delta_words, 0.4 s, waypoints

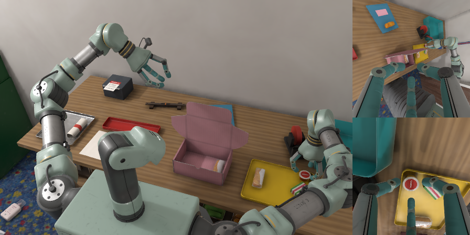R 437 965 827, 0 100 0, -65 0 -76, 54, tips 0 -35 147, 30 17 146, -31 18 147. L -83 651 1006, 69 72 -7, 72 -69 6, 30, tips 0 23 147, 20 -12 147, -20 -11 146. Base. Camera 1017, -3 64 77, 100 5 0

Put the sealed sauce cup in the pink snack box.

R down 26 tipaway 0 open 1i500500500m499500500 L right 0 close 1t500501500i500500499m500500500 B500500500
